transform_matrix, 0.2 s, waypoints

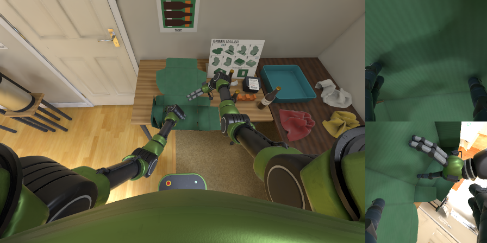R 669 -74 147, -18 83 -53, -62 32 72, 126, tips 0 -74 145, 12 74 147, -12 74 147. L 616 42 19, 35 -24 -90, 51 86 -3, 126, tips 0 76 145, 12 -75 146, -12 -74 147. Base. Camera 94 26 913, 45 -3 -89, -4 -100 2
right matrix: -0.765 -0.618 -0.180 0.669 -0.457 0.325 0.828 -0.074 -0.453 0.716 -0.531 0.147; gripper: 0.126; thumb: 0.000 -0.074 0.145; index: 0.012 0.074 0.147; middle: -0.012 0.074 0.147
left matrix: -0.785 0.510 0.351 0.616 0.450 0.859 -0.243 0.042 -0.426 -0.033 -0.904 0.019; gripper: 0.126; thumb: 0.000 0.076 0.145; index: 0.012 -0.075 0.146; middle: -0.012 -0.074 0.147
base: 0.000 0.000 0.000

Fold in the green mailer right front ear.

right matrix: -0.766 -0.617 -0.180 0.671 -0.457 0.326 0.828 -0.077 -0.452 0.716 -0.532 0.147; thumb: 0.000 -0.074 0.146; index: 0.012 0.073 0.147
left matrix: -0.789 0.509 0.344 0.613 0.448 0.860 -0.245 0.042 -0.421 -0.039 -0.906 0.008; gripper: 0.119; thumb: 0.000 0.071 0.146; index: 0.012 -0.069 0.148
